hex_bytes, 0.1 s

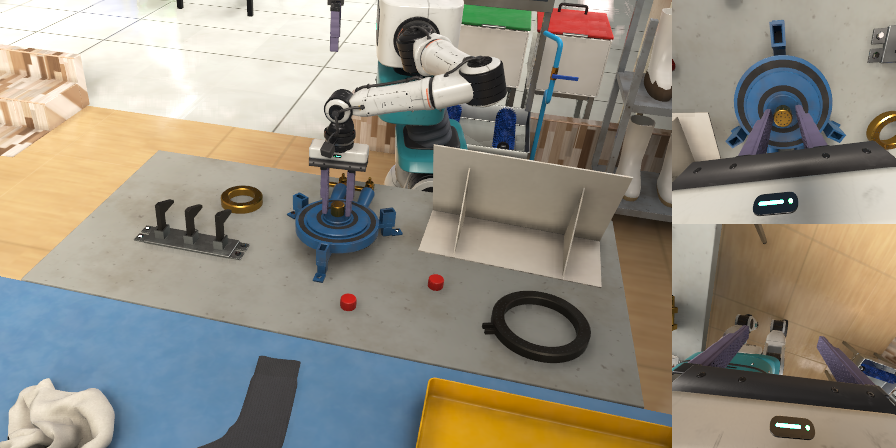R 18 632 1948, 0 100 0, 4 0 100, 128. L 28 829 1313, 0 100 0, -99 0 17, 44. Base. Camera 1722, 2 55 83, 100 -3 0

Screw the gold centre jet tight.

8008008008008008000008067FD8007FE8037BABCB800800800
